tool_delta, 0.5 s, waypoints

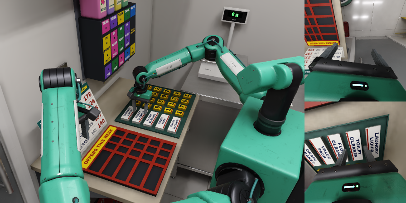R -26 777 1070, 0 100 0, -94 0 34, 53. L -209 519 528, 0 100 0, -52 0 -85, 110. Camera 1730, 3 56 83, 100 -5 0

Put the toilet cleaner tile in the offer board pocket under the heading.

R495501529500500500500 L500500500
